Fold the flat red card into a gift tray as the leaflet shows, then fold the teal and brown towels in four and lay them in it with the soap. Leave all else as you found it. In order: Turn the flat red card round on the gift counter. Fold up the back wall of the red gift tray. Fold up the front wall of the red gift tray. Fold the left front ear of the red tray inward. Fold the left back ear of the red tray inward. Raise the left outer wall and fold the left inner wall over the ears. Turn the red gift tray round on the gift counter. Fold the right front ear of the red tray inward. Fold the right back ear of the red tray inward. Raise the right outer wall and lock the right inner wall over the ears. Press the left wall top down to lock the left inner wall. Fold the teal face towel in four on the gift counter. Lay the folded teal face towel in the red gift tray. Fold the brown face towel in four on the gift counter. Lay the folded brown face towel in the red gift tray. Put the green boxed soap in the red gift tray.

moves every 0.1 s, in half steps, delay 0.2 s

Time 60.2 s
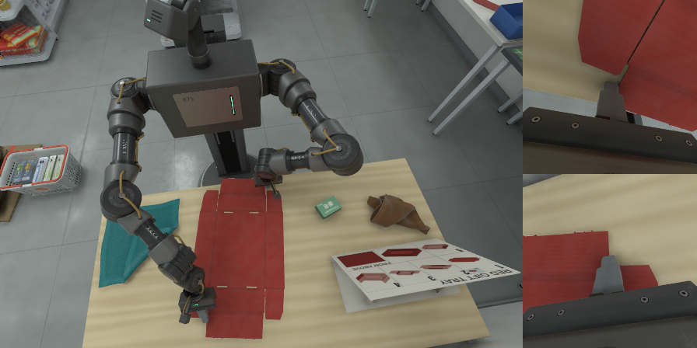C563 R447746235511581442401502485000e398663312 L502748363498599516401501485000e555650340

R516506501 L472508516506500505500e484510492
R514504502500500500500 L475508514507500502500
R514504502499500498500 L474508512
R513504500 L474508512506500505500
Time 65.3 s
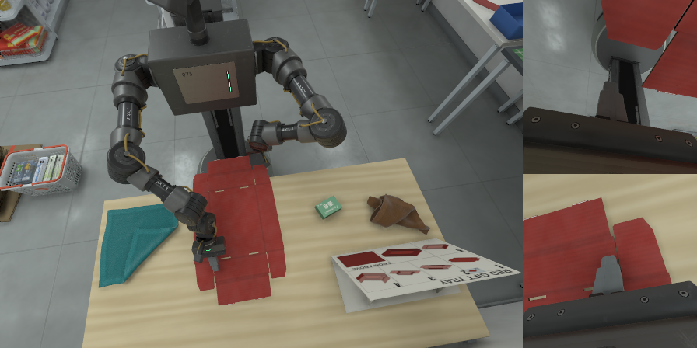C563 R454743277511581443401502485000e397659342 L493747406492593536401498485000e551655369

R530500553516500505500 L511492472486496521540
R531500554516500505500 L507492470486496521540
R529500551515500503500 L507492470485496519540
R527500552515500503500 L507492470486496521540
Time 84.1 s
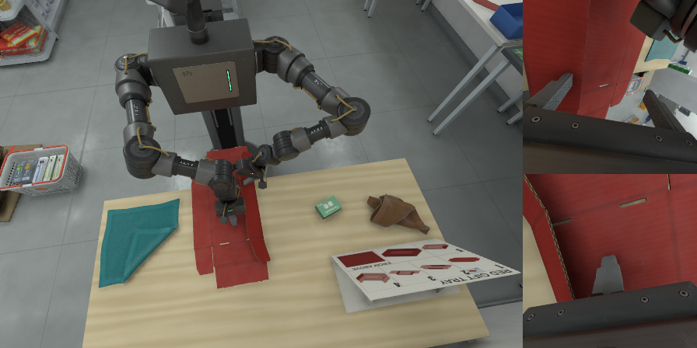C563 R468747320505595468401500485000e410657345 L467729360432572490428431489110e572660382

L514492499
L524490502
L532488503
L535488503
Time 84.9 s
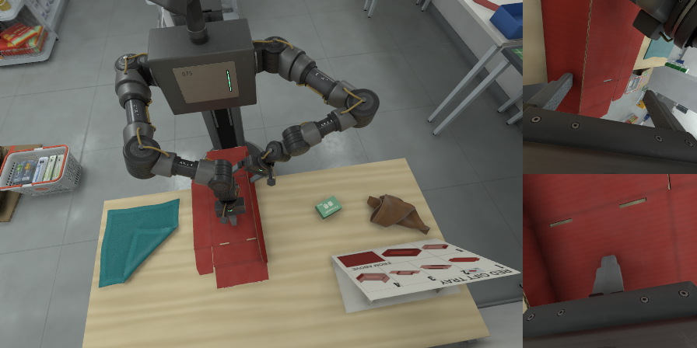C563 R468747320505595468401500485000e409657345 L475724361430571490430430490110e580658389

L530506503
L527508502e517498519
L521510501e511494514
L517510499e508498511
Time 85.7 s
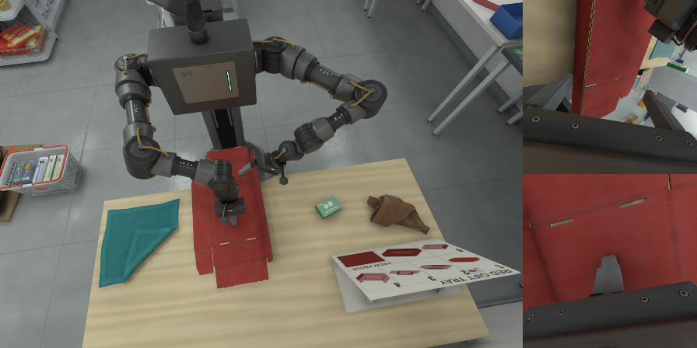C563 R468747320505595468401500485000e409657345 L486726363430571490430429490109e587658398

hold
R500504503 L503488498
R498486501 L509476498
R495472504 L510468500
R490466510502500499500 L508468504
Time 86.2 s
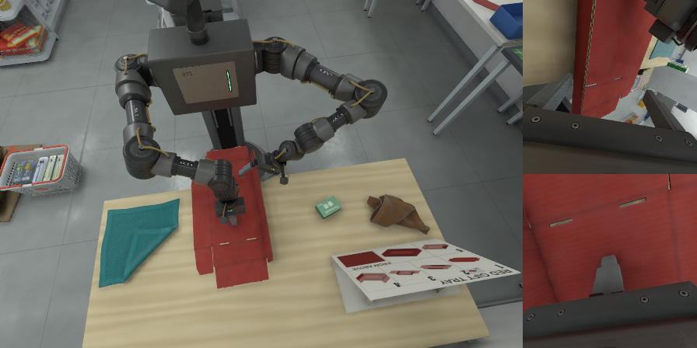C563 R468747320505595469401500485000e409657344 L486725362430571490430429490109e587657398

R482474519505498494500 L506470501
R475480524509498486540 L504476492500498497500
R470490530511498482540 L501484479497498487500
R464494535511496482540 L498492471496496478500
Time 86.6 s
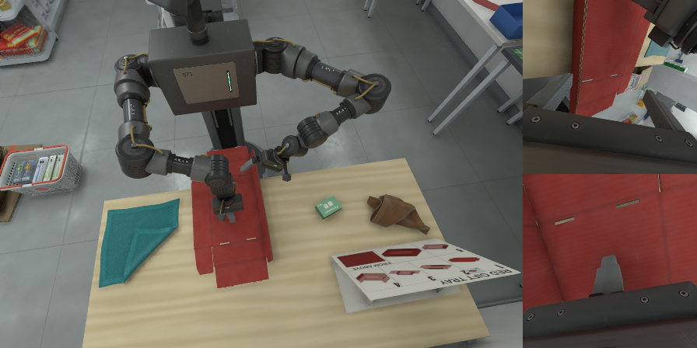C563 R465740323508595471401504484000e401653342 L488718362430571489430429490109e589652401

R461494538509496483540 L496496465494496472500
R464494538509496483540 L495500461494496469460
R465494537512498483540 L496500458494496469460
R464494538512498483540 L496500458494494469460
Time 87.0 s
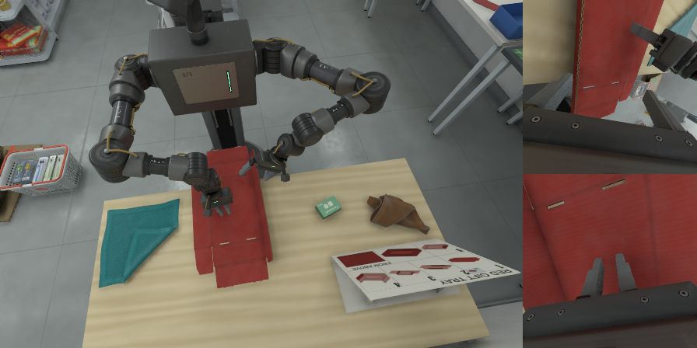C563 R458739330522595478403518483035e383655341 L488716356443581485420441490109e580644391

R464494538511496482540 L496500458493494470460e432450451
R462494539511496482539 L496500458493494470460
R464492538511496482500 L492502460495496471460
R465492537511496484500 L488506458495496471460
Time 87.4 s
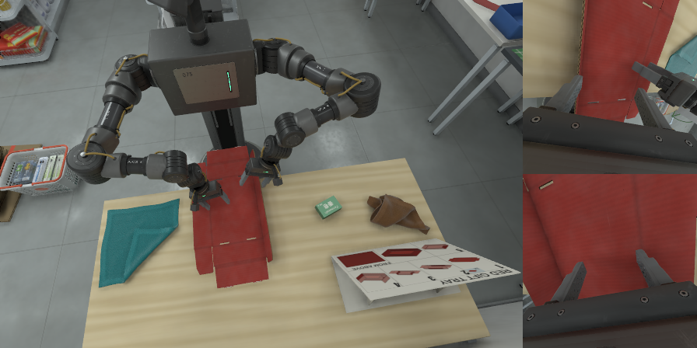C563 R451737337533593485406530483085e370657341 L487716348460589480410457489074e570636383

R465494537512498483500 L483514455495496474460
R464494538511498482500 L476522455494496479469
R464492538511496482500 L470528455495496481500
R464492538509496483500e425514534 L466530453497498482500
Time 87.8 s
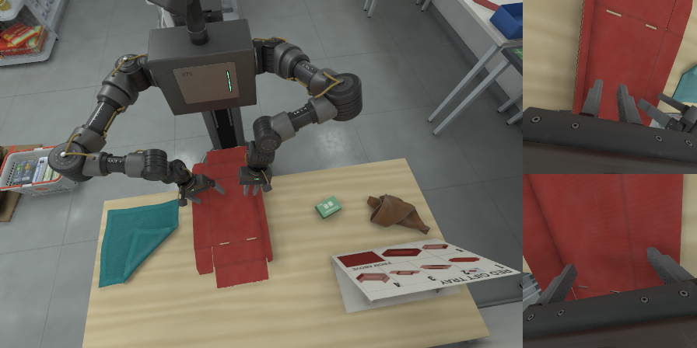C563 R444736346545589493411543484110e353662345 L485717339480595475404476487017e553630374

R462492536509498483500 L465532454497498482500
R464492538512498483500 L466532455495496481500
R464490538511496482500 L468532459495496481500
R464490538511496482500 L472532463495498484500
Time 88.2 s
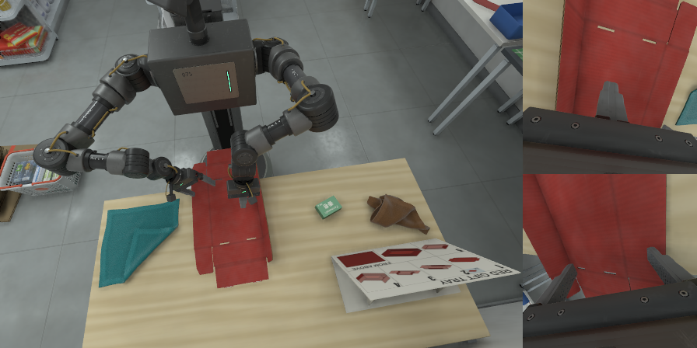C563 R435734355558582501419557486110e332667355 L477725327495596472401491486000e529633365

R465494534511496482500 L482534473497500490500
R473500528511496484500 L491536484498500497500
R483508521506498491500 L498536494
R490516513 L500536500
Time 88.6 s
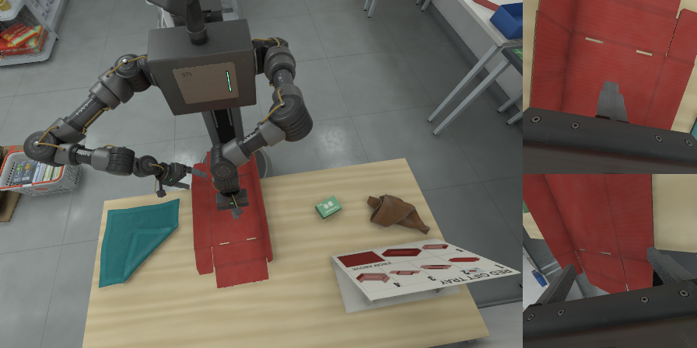C563 R428732362567574508427568488110e321670364 L471731321505595470401500485000e518637362

R495522506 L500538500
R497526502 L500538500e492522496
R500528500 L500538500
R500526500 L500534500
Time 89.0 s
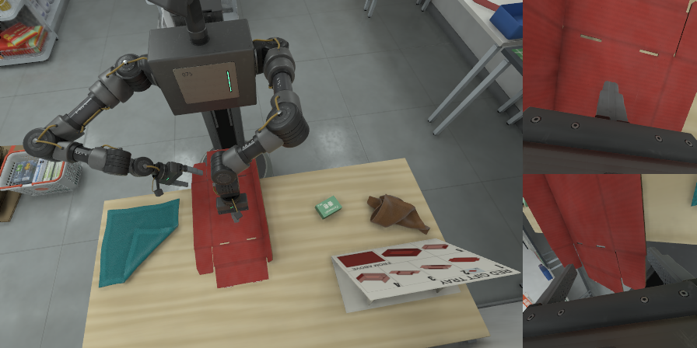C563 R425735365570571511430571489110e317673369 L471739320505595470401500484000e517643361

R500516500 L501522502
hold
hold
hold
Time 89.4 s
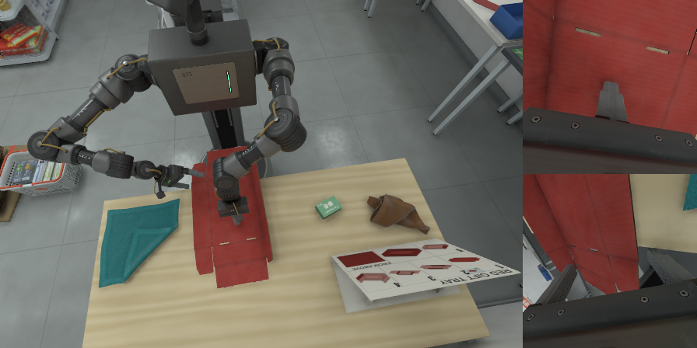C563 R425740365570571511430571489110e317676369 L471746320505595470401500484000e516647360

hold
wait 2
L501498502
hold
hold
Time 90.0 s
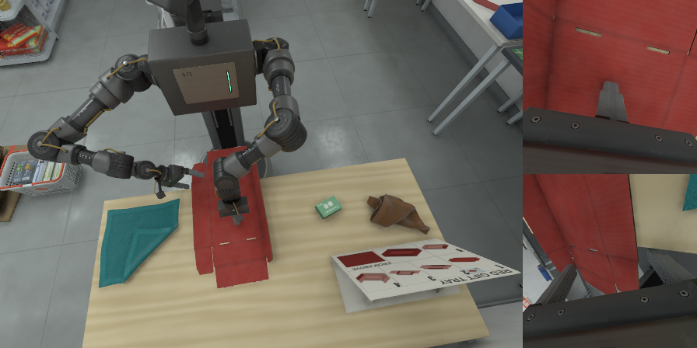C563 R425740365570571511430571489110e317676369 L471746320505595469401500484000e516647360

hold
R503504500 L500502500
R507508500 L500506500
R508510501 L500508500
R507510500 L500508500
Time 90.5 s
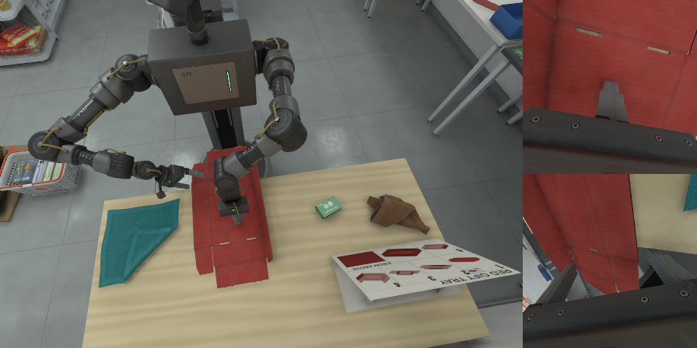C563 R426741365570571511430571489110e317676369 L471746320505595469401500484000e516647360

R510506500 L500508500
R513502500 L500508503
R514500502 L501510502
R514500502 L501514502
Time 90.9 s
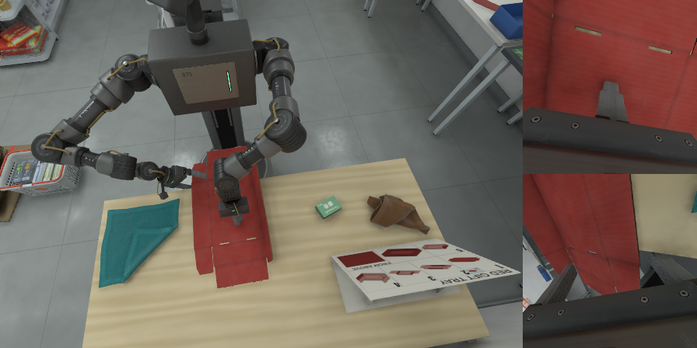C563 R428742365570571511430571489110e319677368 L471747320505595469401500484000e516648360

R514500502 L501516502
R513500500 L501518502
R509496498 L501520502
R504492499e501488494
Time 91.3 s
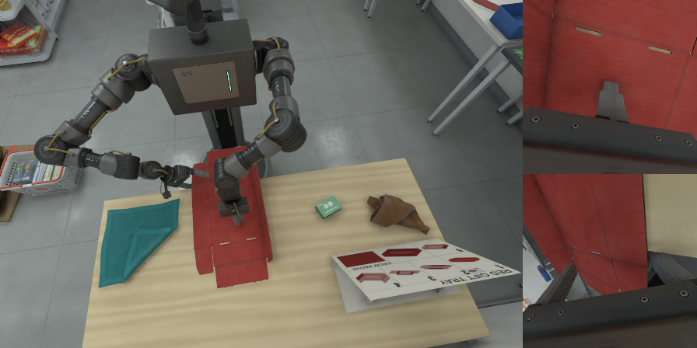C563 R430742366570571510430571489110e321678366 L471747320505595469401500484000e516648360

R502488499
R502488499
R503488498
R503484498
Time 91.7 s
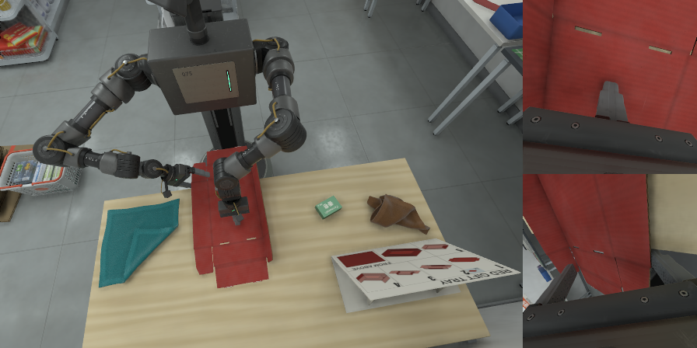C563 R431740366570571510430571489110e322677365 L471747320505595469401500484000e516648360

R503482498
R503482498
R506480498
R508480497
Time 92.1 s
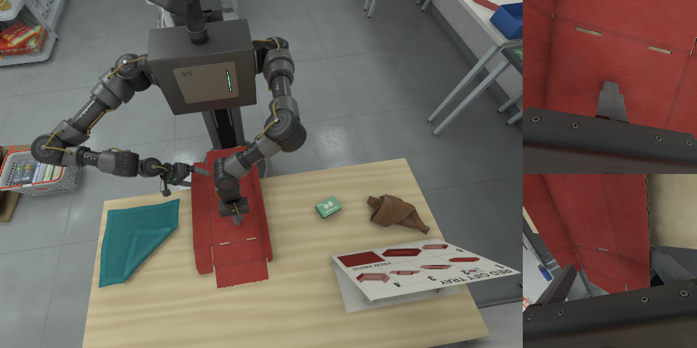C563 R431737366570571510430571489110e322675364 L471747320505595469401500484000e516648360

R510482493
R511484484
R512484473500500500500
R513488465
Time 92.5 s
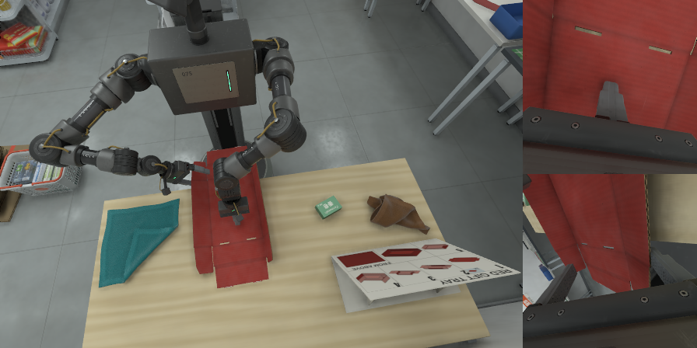C563 R432734366570571511430571490110e323673363 L471747320505595469401500484000e516648360

R512492473
hold
hold
hold
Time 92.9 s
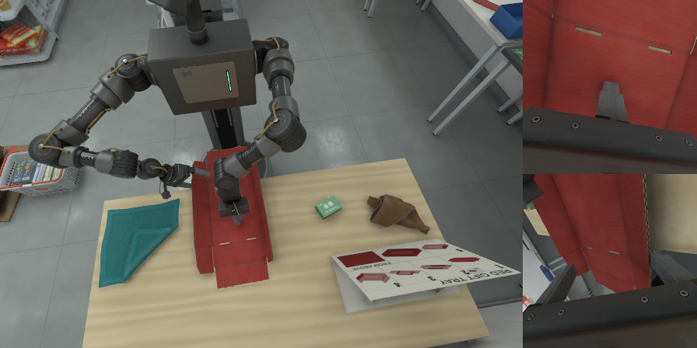C563 R434732361570571511430570490110e325671361 L471747320505595468401500484000e516648360

R508494481
R514490469
R519486468 L500520503
R520484477
R520482487
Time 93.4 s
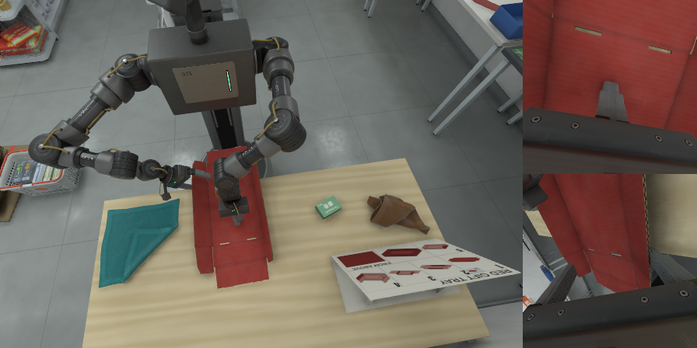C563 R435731359570571511430570490110e326671360 L471747320505595468401500484000e516648360

R521484494
R522484496
R525482496
R529484498
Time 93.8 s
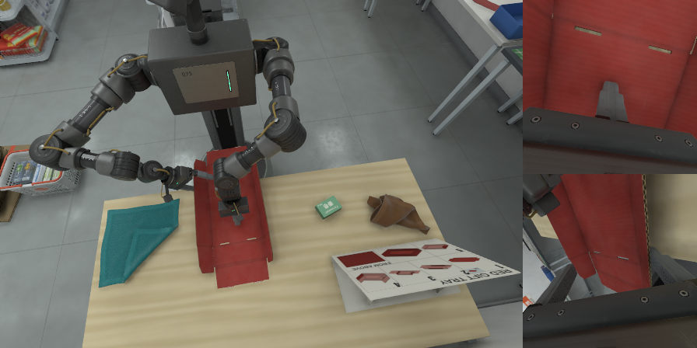C563 R438728357569571511430570490110e329669358 L471747320505595468401500484000e516648360

R532486499
R532490499
R533494500e526496485
R534496499e526496485
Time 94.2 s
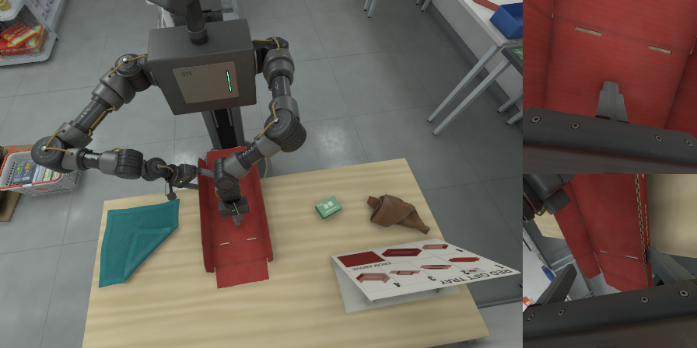C563 R443725357569571511429570490110e333668355 L471747320505595468401500484000e516648360

R536500501
R536504501
R534508502
R531512501
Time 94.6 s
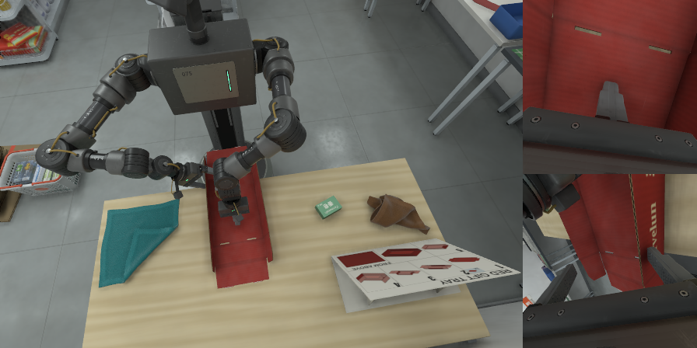C563 R449724358569571511429570489110e339667351 L471747320505595468401500484000e516648360

R531514501
R531514501
R530512503
R521508501
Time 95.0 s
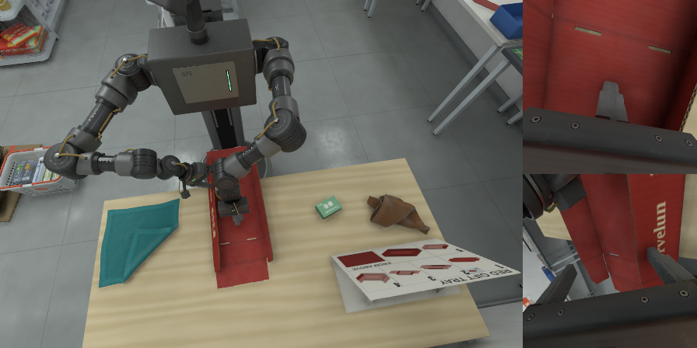C563 R455726359569571511429570489110e345669349 L471747320505595468401500484000e516648360

hold
hold
hold
R510506497
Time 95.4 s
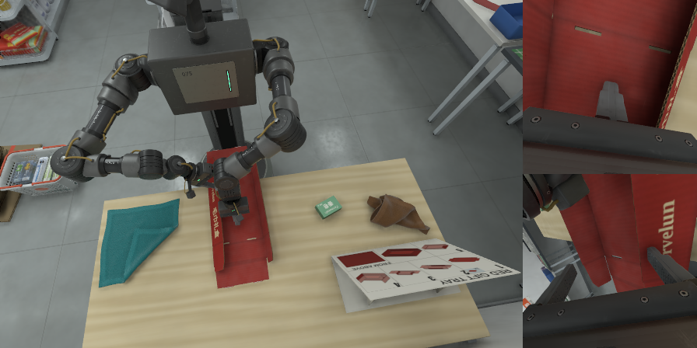C563 R458727359569571511429570489110e349670348 L471747320505595468401500484000e516648360

R514510499
R517512499
R516514498
R514514499
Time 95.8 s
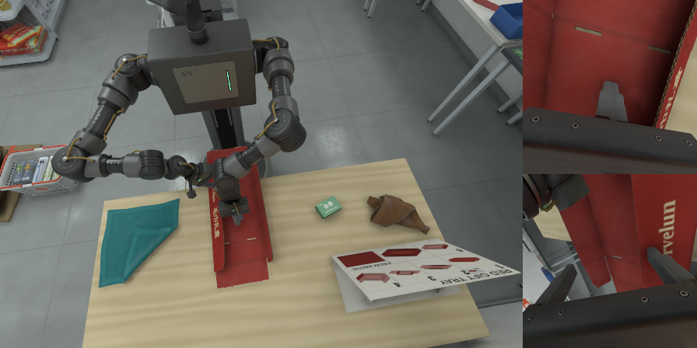C563 R459728359569572510429570489110e350671347 L471747320505595468401500484000e516648360

R513514497
hold
R512512499
hold
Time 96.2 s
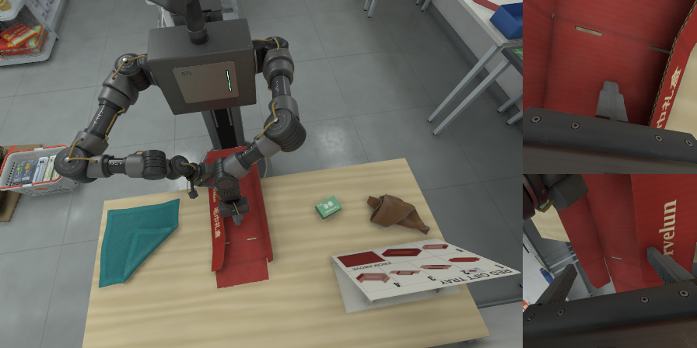C563 R460729360568572510428569489110e351671347 L471747320505595468401500484000e516648360

hold
R502502496
R494496495
R482492493
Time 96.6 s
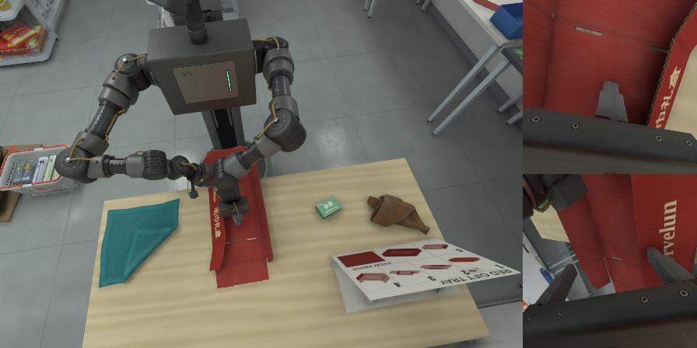C563 R460729360568572510428569489110e352671347 L471747320505595468401500484000e516648360

R474490492
R467490490
R464492489
R463494491e459486516
